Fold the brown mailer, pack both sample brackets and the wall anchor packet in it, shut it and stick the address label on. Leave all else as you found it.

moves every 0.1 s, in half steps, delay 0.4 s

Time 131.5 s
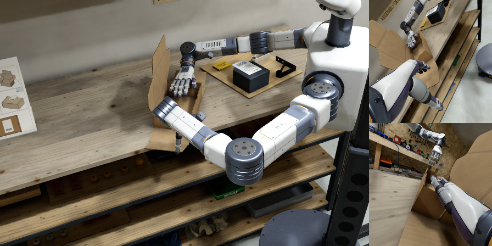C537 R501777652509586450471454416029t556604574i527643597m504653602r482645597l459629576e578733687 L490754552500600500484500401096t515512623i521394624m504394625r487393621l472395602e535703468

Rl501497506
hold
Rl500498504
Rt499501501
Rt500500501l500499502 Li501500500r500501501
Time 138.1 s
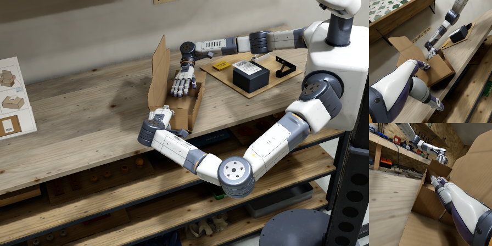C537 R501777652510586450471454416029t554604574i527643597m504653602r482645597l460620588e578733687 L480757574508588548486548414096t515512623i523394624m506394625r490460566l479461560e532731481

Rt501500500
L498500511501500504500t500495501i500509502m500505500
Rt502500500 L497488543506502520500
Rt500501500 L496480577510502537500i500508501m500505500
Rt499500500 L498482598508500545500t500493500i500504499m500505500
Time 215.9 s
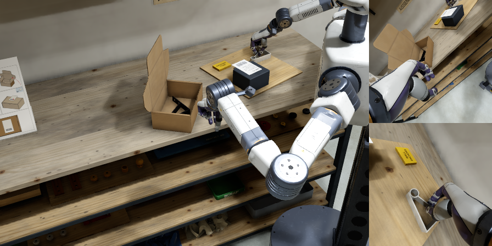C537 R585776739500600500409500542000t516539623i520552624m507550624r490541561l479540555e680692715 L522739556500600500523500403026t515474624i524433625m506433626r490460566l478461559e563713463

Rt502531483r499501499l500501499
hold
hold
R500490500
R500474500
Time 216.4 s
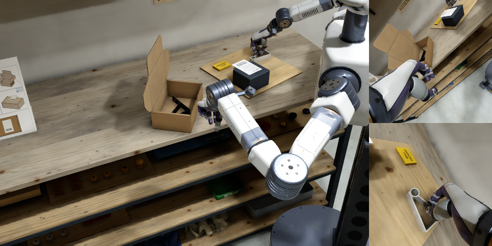C537 R585775739500600500409500542000t516539623i519552624m506550624r491541557l479541552e680692715 L522739556500600500523500403026t515474624i524433625m506433626r490460566l478461559e563713463

R500452500
R500432500t501531483r500501499e524498489
R500416500e527498487
R502412499e523490487
R502410499e515490490
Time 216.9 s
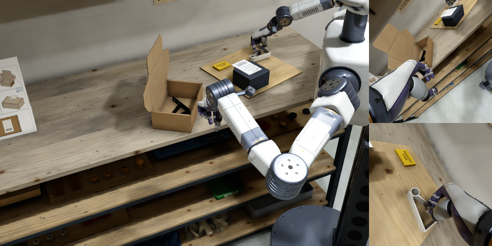C537 R585772739500600500409500542000t516539623i519552624m506550624r490542556l478542551e681691715 L522739556500600500523500403026t515474624i524433625m506433626r490460566l478461559e563713463

R499410498e510496493
R500428500t500531483
R500464500
hold
hold
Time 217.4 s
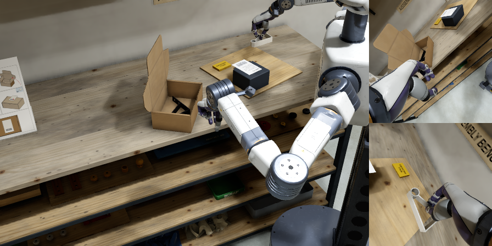C537 R585751739500600500409500542000t516539623i519552624m506550624r490543556l478542551e686689712 L522739556500600500523500403026t515474624i524433625m506433626r490460566l478461559e563713463

hold
Rt499531483
hold
R483498482
R454500449
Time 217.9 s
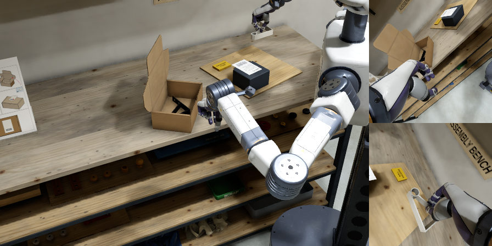C537 R585744739500600500409500542000t515539623i519552624m506550624r490543556l478542551e687689711 L522739556500600500523500403026t515474624i524433625m506433626r490460566l478461559e563713463

R432502423500498500500
R425504416
R425502416500498500500
R427502416t498531484m499484490
R426502415500498500500
R426504415500498500500
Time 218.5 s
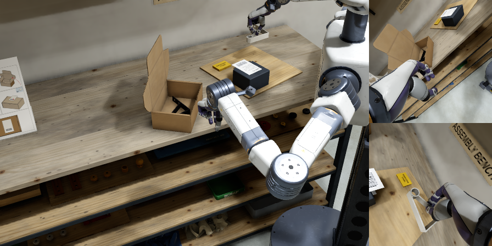C537 R577745731500600500409500541000t515539623i519552624m506550624r490543556l478542551e682691714 L522739556500600500523500403026t515474624i524433625m506433626r490460566l478461559e563713463

R425504413
R425502416e390536508
R426502417500498500500
R425500416
R427504416500498500500
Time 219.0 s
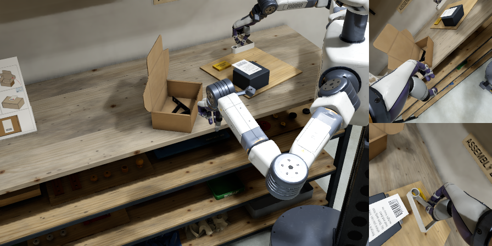C537 R558746709500600500408500540000t514539623i519552624m505550624r490543556l478542551e660701722 L522739556500600500523500403026t515474624i524433625m506433626r490460566l478461559e563713463

R426502415t497531483i500483492
R427504416500498500500
R426502415i499485492e392516461
R427502416500498500500i498490495m499483489e398510455
R426502415t500532483i497497498m499482488e401508448
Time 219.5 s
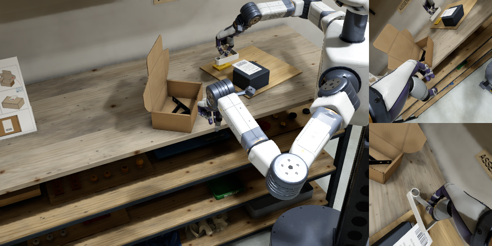C537 R538747687500600500408500539000t514539623i519552624m505550624r490543556l478542551e631710721 L522739556500600500523500403026t515474624i524433625m506433626r490460566l478461559e563713463

R426502415t504531484i498503502m499480487e406508442
R426502415500498500500t507531484i498496499m498477485e409504436
R426502417t508530485i497491496e416502431
R426502417i496487494m498476484e422502427
R427502416499498503500e427496423
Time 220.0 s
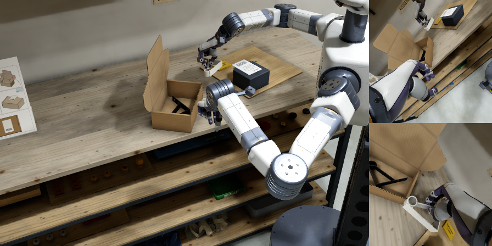C537 R518748666501600500407501538000t507540622i524548623m506553625r490543556l478542551e603715710 L522739556500600500523500403026t515474624i524433625m506433626r490460566l478461559e563713463

R427504416t509530485m498475484
R428508418
R433516422500498500500t511530485i498491496m498475483
R448536441
R472560468
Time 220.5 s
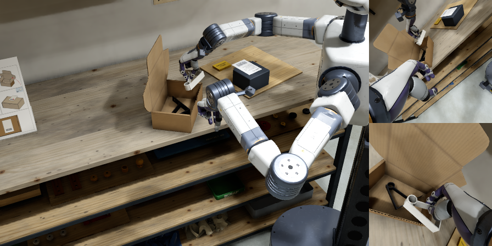C537 R499749644501600500407501536000t507541622i523549624m506553626r490543556l478542551e581715692 L522739556500600500523500403026t515474624i524433625m506433626r490460566l478461559e563713463

R492574491t511531484
R499570503e509532499
R502556503t512531484m498475482e508524502
R501542502e506516501
R500528500
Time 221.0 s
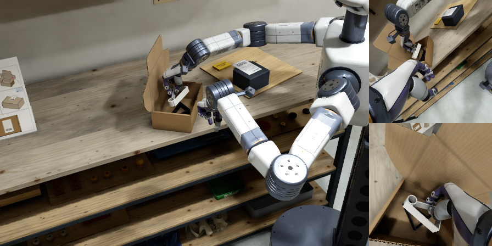C537 R484757627501600500406501535000t508541622i523549624m506553626r490543556l478542551e570717673 L522739555500600500523500403026t515474624i524433625m506433626r490460566l478461559e563713463

R500512500t513531484m498474482
hold
hold
Rt514532483
R500502500501500502500
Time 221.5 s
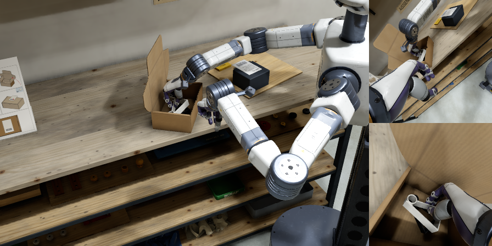C537 R484770627500600500406500535000t509541622i524549624m506553626r490543556l478542551e571723673 L522739555500600500523500403026t515474624i524433625m506433626r490460566l478461559e563713463

R503498501504500514500
R504496499506500527500t515532483i497490495
R506494498509500535500
R506492498511502534500
R505494497507512522500t515533482i496488494
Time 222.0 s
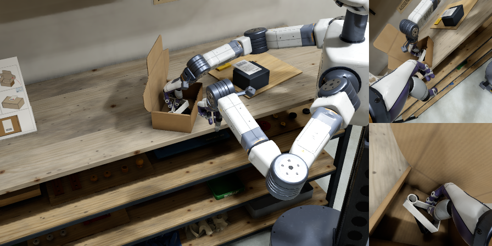C537 R484770627499600501406499535000t509541622i524549624m506553626r490543556l478542551e571724673 L522739555500600500523500403026t515474624i524433625m506433626r490460566l478461559e563713463

R502498496503522508500
R498498497498528501500
R499500498500530500500i495486494m498476483e482496466
R500500500500528500500
R500500500500526500500i496484493
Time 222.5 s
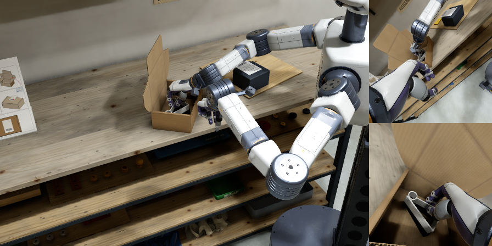C537 R484769627475597508412474539000t512540623i524551625m506551625r490543556l478542551e575728676 L522739556500600500523500403026t515474624i524433625m506433626r490460566l478461559e563713463

R499506498500518500500t507532482i499480490m498480485
R499512498t496527486i500478489m499489492
Rt490516491i501481491m500504505
hold
hold
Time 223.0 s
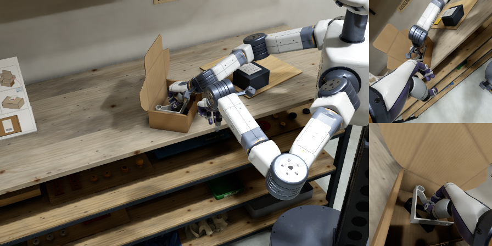C537 R484770627478597514424474559000t529550619i517552625m505535615r490543556l478542551e571728668 L522739556500600500523500403026t515474624i524433625m506433626r490460566l478461559e563713463

Rt487516491i497481491
hold
R500498500t491513493i498483492m501503501r500500501
R499482498t488498501i500499498m502515505r500500503l500500502
R501458497t484477507i502515501m501524507r500498508l501497505
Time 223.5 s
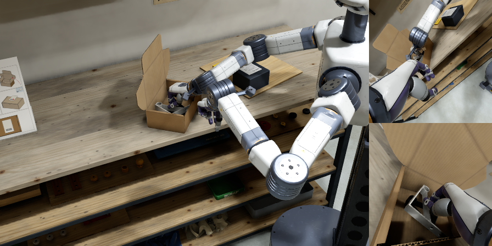C537 R484771627477596514425473560000t534556616i521551625m504535617r490543556l478542551e571729667 L522739556500600500523500403026t515474624i524433625m506433626r490460566l478461559e563713463

R505436497t483470508i502516501m500526506r500499506l500498504
R512432499499494498500t481467507i502515501m501521504r500499503
R514440507498484494500t485480502i501512499r500500502l500500502e503468534
R511456517497476488500t495494500i500506500m501505501r500500502
R507474522494472484500t499502500i500502500
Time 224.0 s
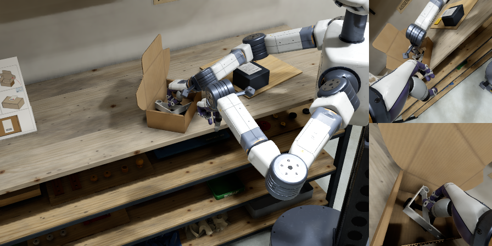C537 R484765627478596514424474560000t531545620i522557625m506554623r490541561l479540555e570727667 L522739556500600500523500403026t515474624i524433625m506433626r490460566l478461559e563713463

R507484522494468484500t502504500r500500502l501500502
R507486522494468484500
R507486522494468484500r500499501
R506486520496468486500l500500501
R504490517495474489500
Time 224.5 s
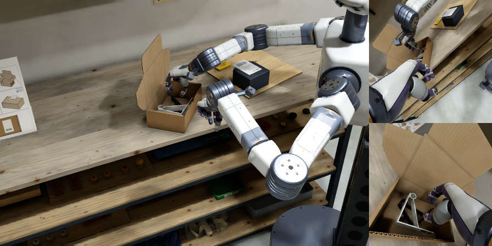C537 R487754629484598508413482546033t514522624i524570625m506569625r490541564l478539558e572721675 L522739556500600500523500403026t515474624i524433625m506433626r490460566l478461559e563713463

R501494509
hold
hold
R536490514499484496500t500494500i500506500m500507500e524492537
R573480533499470491500t500482500i500518500m500518500e551490569
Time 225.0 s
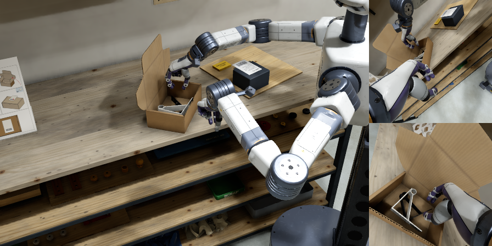C537 R489750634495600501403495522031t515524624i524570625m506569625r490540566l479539559e576718684 L522739556500600500523500403026t515474624i524433625m506433626r490460566l478461559e563713463

R584478562500466493500t500471500i500529500m500528500e568488584
R577486579499466496500i500523500m500523500
R564492592499466496500
R555498598501468497500
R552498600499470498500i500501500
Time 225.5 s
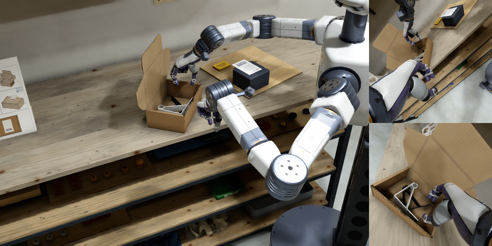C537 R498748638498600500400498509054t515513625i524582626m506581626r490540566l479539560e581717691 L522739555500600500523500403026t515474624i524433625m506433626r490460566l478461559e563713463

R553498602499470498500
R555498600500470500500
R554500599500472500500
R552498600500472500500e582482532
R552498600500470500500
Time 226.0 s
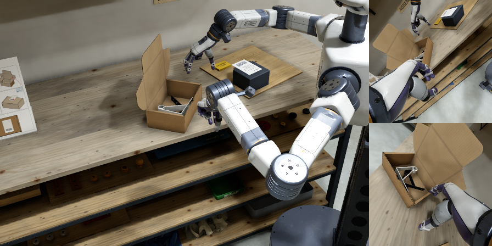C537 R514746662500600500402500480091t515493624i524600626m507600626r490540566l479539560e603716710 L522739555500600500523500403026t515474624i524433625m506433626r490460566l478461559e563713463

R551498598500470500500
R551502598501472497500
R548512598502474499500
R543524597500480500500
R536544594500488500500
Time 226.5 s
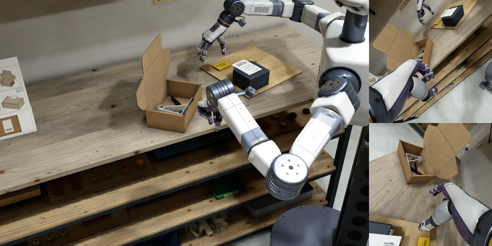C537 R528746688499600500410499456091t515493624i524600626m507600626r490540566l479539560e625712720 L522739556500600500523500403026t515474624i524433625m506433626r490460566l478461559e563713463

R527554583
R516540552
hold
R500502500
hold
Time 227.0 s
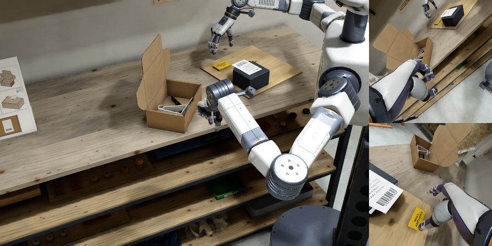C537 R540752713500600500419500441091t515493624i524600626m507600626r490540566l479539560e637712722 L522739556500600500523500403026t515474624i524433625m506433626r490460566l478461559e563713463

hold
R496538501
R493574500e491516497
R493584500e492518496
R496568501
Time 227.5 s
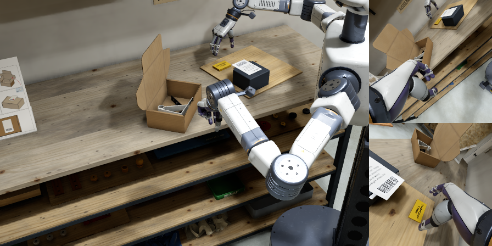C537 R541755717500600500419500441091t515493624i524600626m507600626r490540566l479539560e639713722 L522739555500600500523500403026t515474624i524433625m506433626r490460566l478461559e563713463

R499558498
R500548500
R500530500
hold
hold
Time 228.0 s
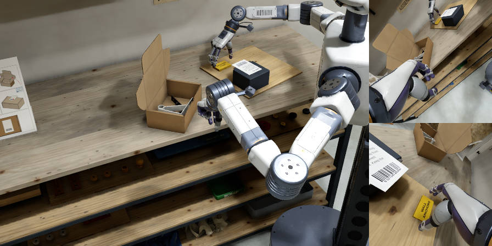C537 R540772717500600500419500441091t515494624i524600626m507600626r490540566l479539560e637716721 L522739556500600500523500403026t515474624i524433625m506433626r490460566l478461559e563713463

Rm500501500
hold
Rt500512500i500489500m500488500
hold
Rt500511500i500490500m500488500
Rt500510500i500490500m500489500
Rt500505500i500499500m500498500
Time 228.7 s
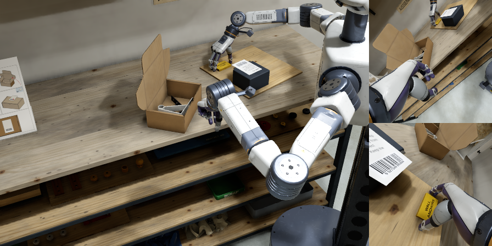C537 R539776717499600500419499441091t515494624i524600626m506599625r490540566l479539560e637719720 L522739555500600500523500403026t515474624i524433625m506433626r490460566l478461559e563713463

Rt501512500i499497500m500495499r500500497l500500498
Rt501519500i499494500m500493499l501500497
Rt501518500r500500497
Rt501519499i500491500m500490499r500500497l501501497
Rr500500497
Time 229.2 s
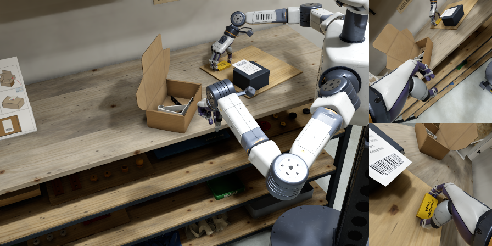C537 R539776717499600500419499441071t515503624i524589626m506589625r490540566l479539560e637719720 L522739555500600500523500403026t515474624i524433625m506433626r490460566l478461559e563713463

Rr500500497l500500498
Rr500500497l500500498
hold
Rr500501498l500501498
hold
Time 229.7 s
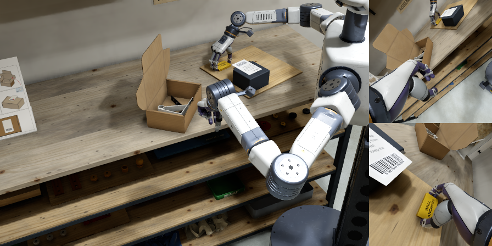C537 R540776717500600500419500441070t515504624i524589625m507589625r490540561l479540555e637719720 L522739555500600500523500403026t515474624i524433625m506433626r490460566l478461559e563713463

hold
R500494500r500501499l500501499
R500478500
R500454500
R500432500r499501499l500501499
R500418500
R500412500
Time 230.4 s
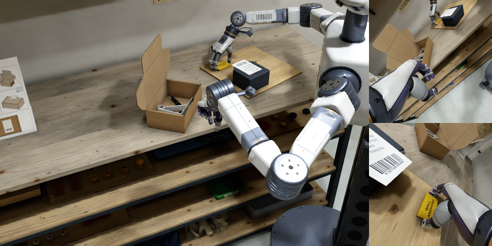C537 R540776717500600500419500441070t515504624i524589625m507589625r490541557l479541552e637719720 L522739556500600500523500403026t515474624i524433625m506433626r490460566l478461559e563713463

R500410500
R498408501
R500430500
R500466500
R500492500
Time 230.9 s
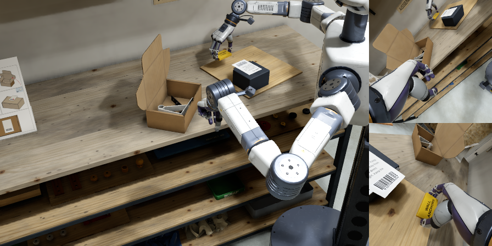C537 R540759717500600500419500441070t515504624i524589625m507589625r490542556l478542551e637714721 L522739556500600500523500403026t515474624i524433625m506433626r490460566l478461559e563713463

R500500500499498498500
Re498492501
R500500500500500500500
hold
hold
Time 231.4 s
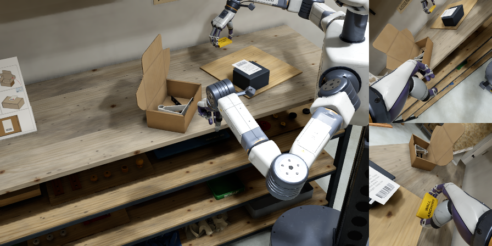C537 R540745717500600500419500441070t515504624i524589625m507589625r490542556l478542551e636711722 L522739555500600500523500403026t515474624i524433625m506433626r490460566l478461559e563713463

hold
hold
hold
R498500501
hold
hold
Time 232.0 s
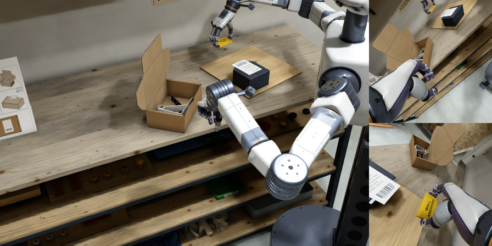C537 R540745717500600500420500440070t515504624i524589625m507589625r490542556l478542551e636710722 L522739556500600500523500403026t515474624i524433625m506433626r490460566l478461559e563713463

hold
R483500461500494500500
R464500421500490500500
R452500400500486500500
R452500400500486500500
R455500400500486500500
R455500400500488500500
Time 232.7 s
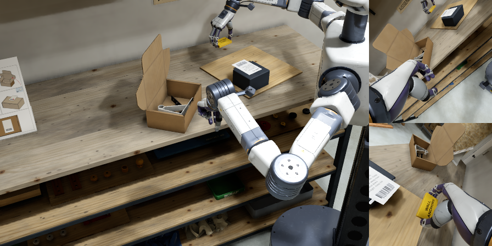C537 R539745715500600500420500439070t515504624i524589625m507589625r490542556l478542551e635710722 L522739556500600500523500403026t515474624i524433625m506433626r490460566l478461559e563713463

R453500401500488500500e434508477
R453500401498486501500e436500476
R453500404498486501500e435502471
R454500406500488500500
R452502410500490500500
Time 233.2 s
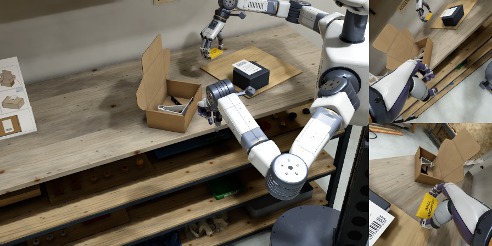C537 R526745689500600500428500430070t515504624i524589625m507589625r490542556l478542551e620714718 L522739556500600500523500403026t515474624i524433625m506433626r490460566l478461559e563713463

R450504413501490502500
R448506415499490503500
R446506418500492500500
R446508418500492500500
R445508417500492500500
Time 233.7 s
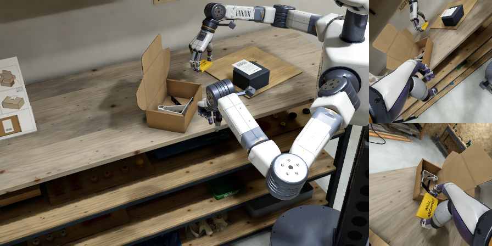C537 R514746664501600500437500423070t515504624i524589625m507589625r490542556l478542551e602715710 L522739556500600500523500403026t515474624i524433625m506433626r490460566l478461559e563713463

R445508417499492503500e437494434
R446506418499492503500e439490430
R447508420500492500500e441490422
R447514425500492500500e448494419
R461534442501494502500e465504437
